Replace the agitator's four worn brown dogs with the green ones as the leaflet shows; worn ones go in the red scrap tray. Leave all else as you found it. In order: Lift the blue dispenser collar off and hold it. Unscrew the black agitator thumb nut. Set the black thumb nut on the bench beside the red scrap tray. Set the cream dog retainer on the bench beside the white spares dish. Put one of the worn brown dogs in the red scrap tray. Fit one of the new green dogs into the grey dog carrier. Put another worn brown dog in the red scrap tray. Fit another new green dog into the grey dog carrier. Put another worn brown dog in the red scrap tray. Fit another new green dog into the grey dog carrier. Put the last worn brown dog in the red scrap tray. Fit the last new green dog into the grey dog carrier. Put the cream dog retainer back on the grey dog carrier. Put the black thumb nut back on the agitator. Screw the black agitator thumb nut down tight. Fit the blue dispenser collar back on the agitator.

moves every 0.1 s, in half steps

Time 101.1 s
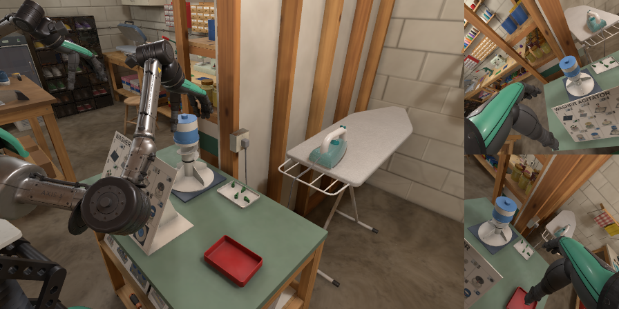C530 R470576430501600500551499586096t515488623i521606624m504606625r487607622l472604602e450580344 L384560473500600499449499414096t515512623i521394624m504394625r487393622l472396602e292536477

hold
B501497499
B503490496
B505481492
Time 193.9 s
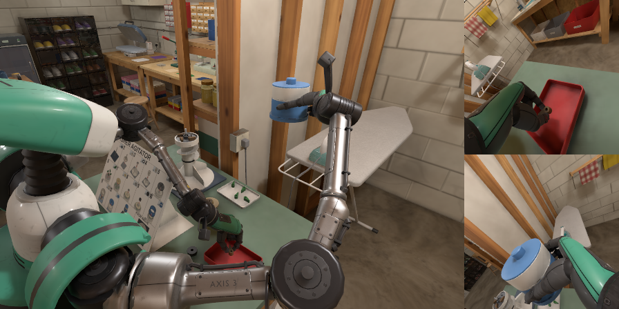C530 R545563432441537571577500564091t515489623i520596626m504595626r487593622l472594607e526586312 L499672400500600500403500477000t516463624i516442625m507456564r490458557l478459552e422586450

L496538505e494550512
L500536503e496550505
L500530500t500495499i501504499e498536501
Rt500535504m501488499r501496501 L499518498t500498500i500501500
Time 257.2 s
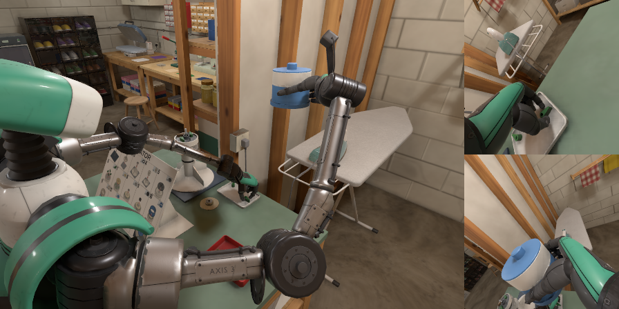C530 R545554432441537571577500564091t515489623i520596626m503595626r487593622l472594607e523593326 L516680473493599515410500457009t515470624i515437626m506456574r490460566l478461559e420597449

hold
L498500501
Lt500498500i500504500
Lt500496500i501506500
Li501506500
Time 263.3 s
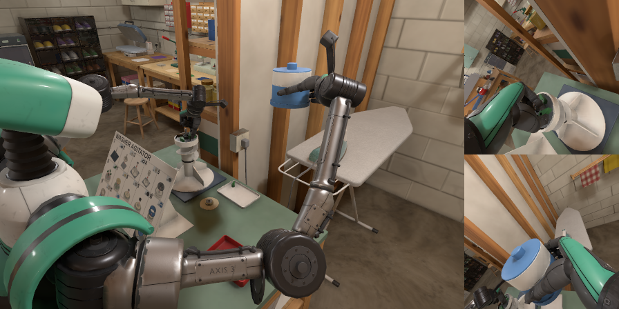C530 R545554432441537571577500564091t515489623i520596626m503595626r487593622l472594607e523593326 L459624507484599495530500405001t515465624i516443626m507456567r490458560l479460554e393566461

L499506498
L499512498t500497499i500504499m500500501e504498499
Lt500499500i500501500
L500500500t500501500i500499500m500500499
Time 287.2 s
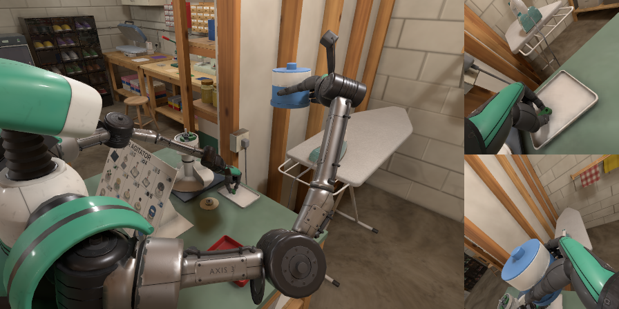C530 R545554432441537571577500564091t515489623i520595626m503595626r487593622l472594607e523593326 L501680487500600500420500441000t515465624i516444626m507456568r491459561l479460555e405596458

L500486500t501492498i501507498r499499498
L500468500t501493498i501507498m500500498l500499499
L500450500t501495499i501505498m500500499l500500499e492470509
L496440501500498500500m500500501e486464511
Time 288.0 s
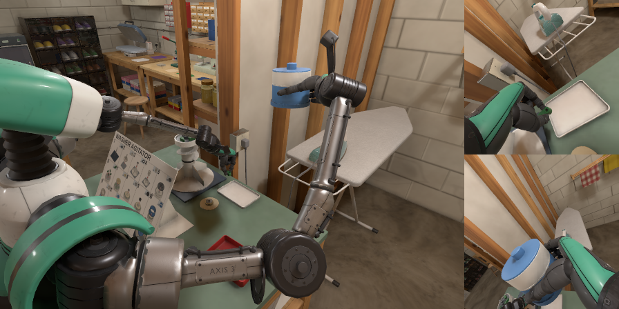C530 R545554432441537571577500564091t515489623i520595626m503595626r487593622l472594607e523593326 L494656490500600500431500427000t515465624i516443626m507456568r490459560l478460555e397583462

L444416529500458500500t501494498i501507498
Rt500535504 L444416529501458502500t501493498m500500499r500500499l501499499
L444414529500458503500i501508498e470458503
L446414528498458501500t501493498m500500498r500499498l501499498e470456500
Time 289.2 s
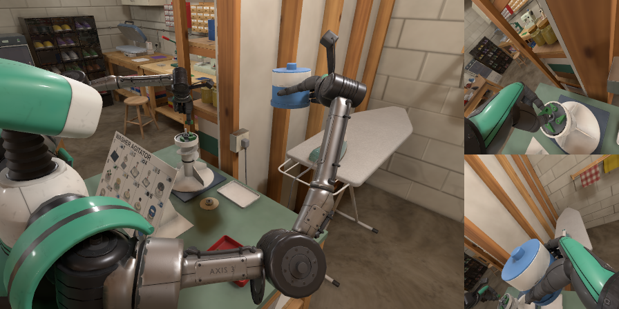C530 R545554432441537571577500564091t514489623i520595626m503595626r487593622l472594607e523593326 L456609509501600500517500401000t515465624i516444626m507456565r490458557l478459553e377563463

L437508532501470502500e474504502
L457524522500480500500e482508503
L477542512498490501500t501493498i501506498
L492548503t501495499i501504499r500500501
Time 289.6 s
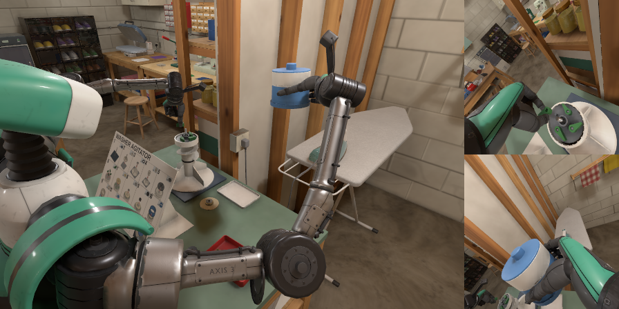C530 R544554432441537571577500564091t514489623i520595626m503595626r487593622l472594607e523594326 L446614514501600500532500405000t515465624i516444626m507456565r490458557l478459553e372565463

L500540500m500500501r500501502l501500501
L500530500i501505499m500500502
L499516498l500501502
hold
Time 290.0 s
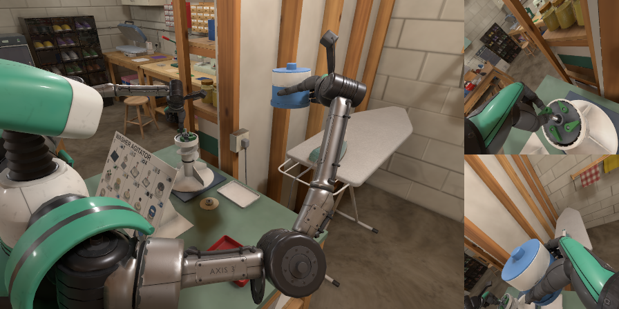C530 R545554432441537571577500564091t514489623i520595626m503595626r487593622l472594607e523593326 L446621514500600500532500405000t516465625i516443626m507456567r490459559l479460554e372568464

hold
hold
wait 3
L497502500500496500500
L496506501500494500500
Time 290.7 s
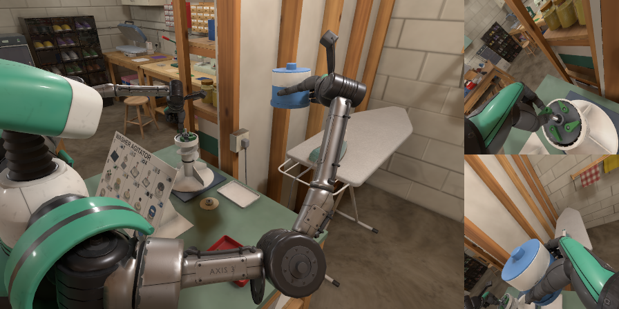C530 R545554432441537571577500564091t514489623i520595626m503595626r487593622l472594607e523594326 L446622514500600500534500406000t516465625i516443626m507456567r490459560l478460555e372568464

L498508501
L500508500
L499508498
L499508498
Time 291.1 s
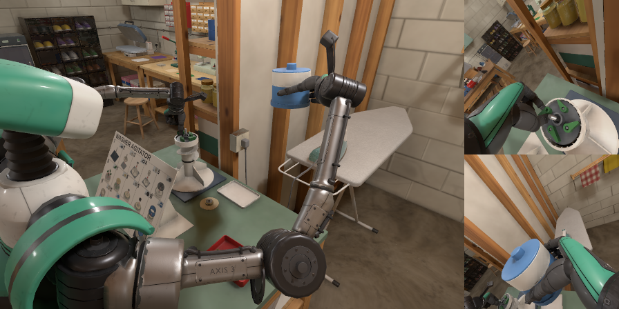C530 R545554432441537571577500564091t514489623i520595626m503595626r487593622l472594607e523594326 L445624514500600500535500406000t516465625i516443626m507456567r490459560l478460555e373569464

hold
hold
hold
hold
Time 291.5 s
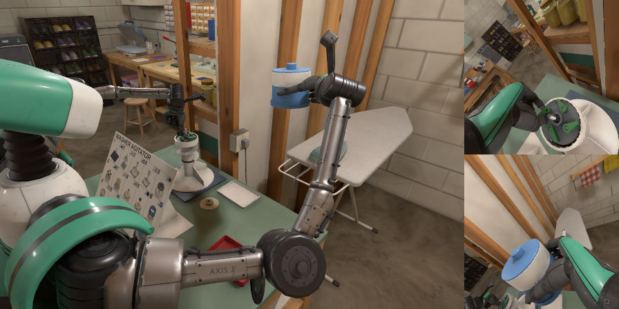C530 R545554432441537571577500564091t514489623i520595626m503595626r487593622l472594607e523594326 L446624514500600500535500406000t516465625i516443626m507456567r490459560l478460555e373569464

hold
L500506500
L500512500t500496499i500504499m500500501r500500501
L500510500t500499500i500501500m500500501r500500501
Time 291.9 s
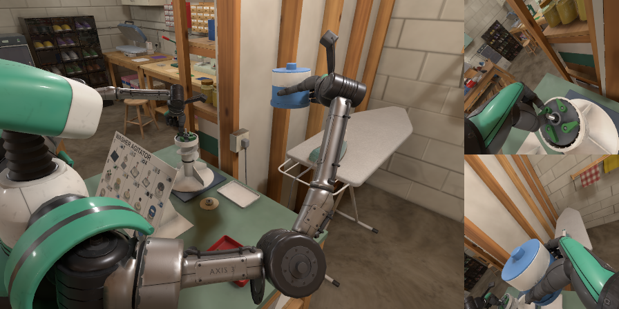C530 R545554432441537571577500564091t514489623i520595626m503595626r487593622l472594607e523594326 L446626514500600500535500406000t516465625i516443626m507456567r490459560l478460555e373569465

Rt502535504 Lt500501500i500499500m500500499r500500499
Lt500501500i500499500m500500499r500500499
Lt500502500i500498500
Lt500503500i500497500
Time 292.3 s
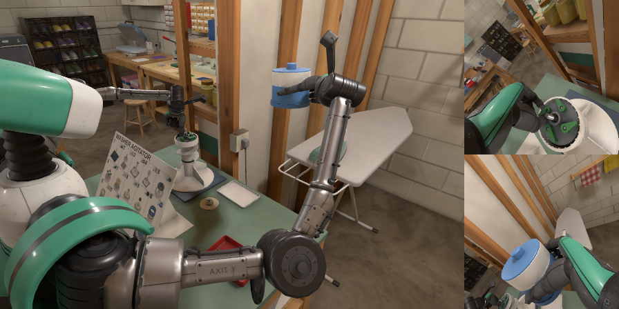C530 R545554432441537571577500564091t515489623i520595626m503595626r487593622l472594607e523594326 L446626514500600500535500406003t515467625i516441627m507456567r490459559l478460555e373570465

Lt500506500i499493499m500500501r500500501l500500501
Lt500504500i499494499m500500502r500500502l500500502
Lt500502500r500500503l501501503
Lm499500502r500499503
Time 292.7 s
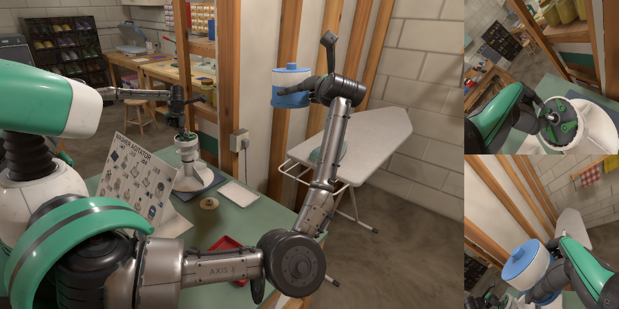C530 R545554432441537571577500564091t515489623i520595626m503595626r487593622l472594607e523594326 L446626514500600500535500406009t515470625i515437625m507456569r490459562l478461557e373570465

Lm499500502r500500502l501501502
Li499498500r500500502l500500502
Lm500500502
L497500500m500500502r500500502
Lm500500502r500501501
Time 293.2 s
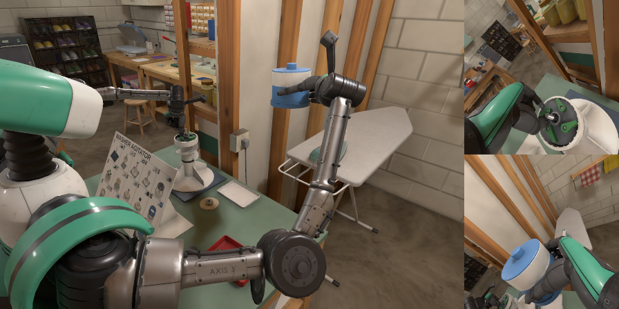C530 R545554432441537571577500564091t515489623i520595626m503595626r487593622l472594607e523594326 L446626514500600500535500406009t515470625i515436625m506456572r490459565l478461559e373570465

Lm500500502r500501501
Lm500500502r500501501
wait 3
L500488500
L500476500
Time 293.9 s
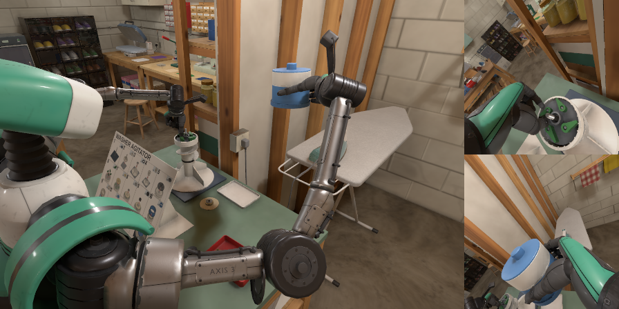C530 R545554432441537571577500564091t515489623i520595626m503595626r487593622l472594607e523594326 L445626514500600500535500406009t515470625i515436625m506456574r490460566l478461559e373569465

L499466498i500500501
L499460498i500501500m500501501e499482496
L500450497i500502500e501478494
L504444492500498500500t500502500i500499500e505478494
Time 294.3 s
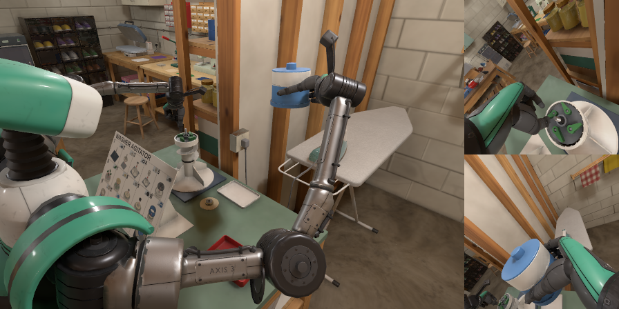C530 R544554432441537571577500564091t515489623i520595626m503595626r487593622l472594607e523593326 L445617514500600500535500406009t515470625i515436626m506457574r490460566l478461559e373566464

L516454475500496500500t500507500i500493500e518480494
L531470454500492500500t500513500i500487500e530480493
L544488432501490502500
L552504419501488502500
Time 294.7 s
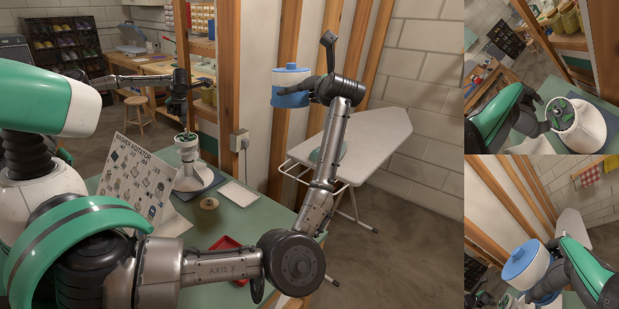C530 R544554432441537571577500564091t515489623i520595626m503595626r487593622l472594607e523593326 L452610505500600500540500408025t515481625i515425626m506457575r490460566l478461559e378562462

L553524418500486500500
L551540425500484500500
L542562436500484500500e556514491
L536578448499486498500
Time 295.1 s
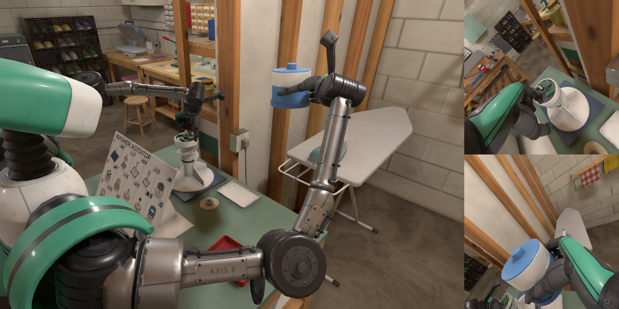C530 R545554432441537571577500564091t515489623i520595626m503595626r487593622l472594607e523593326 L463619489500600501550501413029t515484625i515423626m506457575r490460566l478461559e391564461

L529588456499486498500
L527590460500486500500
L526592461500488500500e547540490
L526592461499488498500e549538486
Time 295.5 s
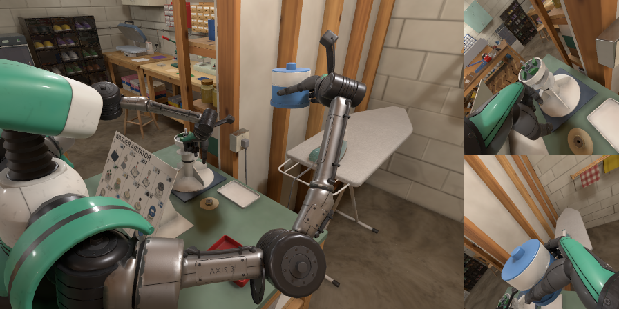C530 R545554432441537571577500564091t515489623i520595626m503595626r487593622l472594607e523593326 L469636481500600501558501419029t515484625i515423626m506457575r490460566l478461559e402572459

L526590461499488498500
L526590461500488500500
L524582465500488500500
L518574471500490500500
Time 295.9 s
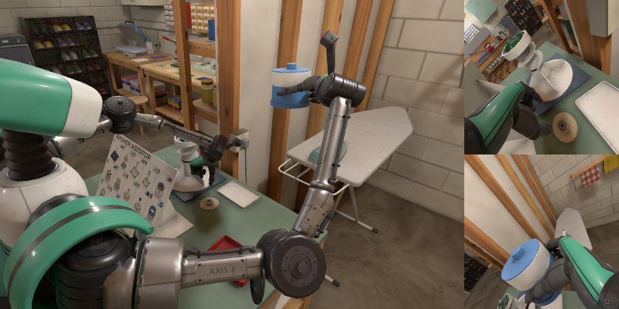C530 R545554432441537571577500564091t515489623i520595626m503595626r487593622l472594607e523593326 L475656472499600500565501424029t515484625i515423626m506457575r490460566l478461559e412583455

L512564479499492498500
L506554488
L502542496
L500530497e510510493
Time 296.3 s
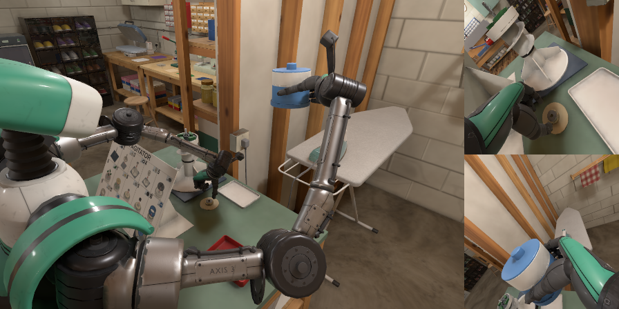C530 R545554432441537571577500564091t515489623i520595626m503595626r487593622l472594607e523593326 L477671469500600500569500428029t515484625i515423626m506457575r490460566l478461559e416591452

L499516498
hold
hold
L500498500
hold
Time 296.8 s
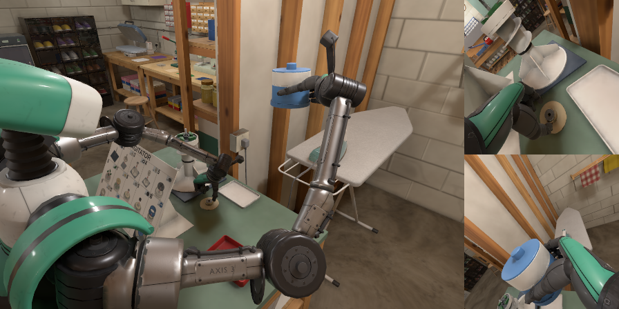C530 R545554432441537571577500564091t515489623i520595626m503595626r487593622l472594607e523593326 L477673469500600500569500428029t515484625i515423626m506457575r490460566l478461559e417591451

hold
Rt500535504
hold
L499500498
L496512498
L495524496
L496526498
